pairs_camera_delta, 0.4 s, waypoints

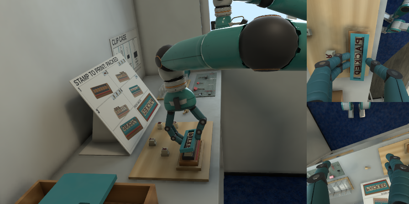R 272 -172 990, 15 93 35, -50 37 -78, 126, tips 0 -75 146, 12 74 147, -12 74 147. L 102 100 768, 26 93 28, 93 -16 -32, 34, tips 0 27 145, 12 -25 147, -12 -25 146. Camera 446, -15 -93 -35

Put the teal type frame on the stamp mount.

L: position x=+0 y=+5 z=+2 rotation rx=+0.3 ry=-0.6 rz=+0.1 grip=-15 thumb thumb_x=+0 thumb_y=-9 thumb_z=-3 index index_x=+0 index_y=+7 index_z=-1 middle middle_x=+0 middle_y=+6 middle_z=-1
